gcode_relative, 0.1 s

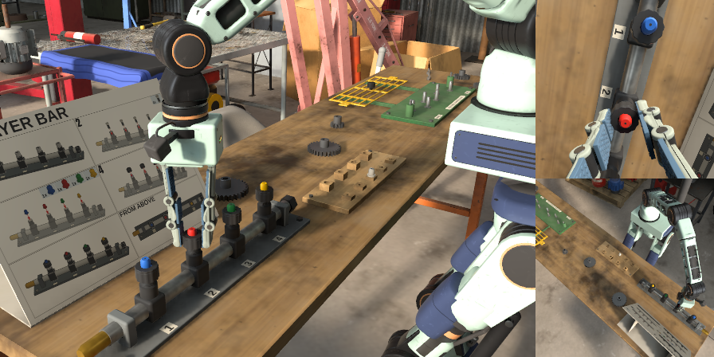R 374 518 109, -1 1 -100, 88 47 0, 31. Base. Camera -115 1066 528, 49 -77 -41, -84 -54 1

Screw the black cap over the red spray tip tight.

G91 G1 X0.0 Y0.0 Z-0.6 A0.0 B-0.1 C-4.3 S43.0
